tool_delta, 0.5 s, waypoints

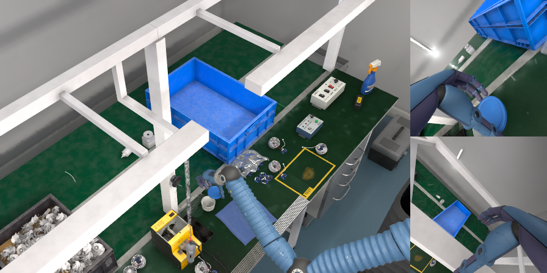R 512 720 1418, 0 100 0, -75 0 66, 116, tips 15 -27 139, 23 111 142, 6 111 142, -11 111 137. L 33 1718 1264, -5 100 4, 75 7 -66, 72, tips 15 29 138, 27 -59 144, 6 -58 143, -10 -81 137. Camera 2543, 0 73 68, 100 0 0

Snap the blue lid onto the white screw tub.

R499500500500500500500 L458499510500500500497t500498501i500500500m500502499
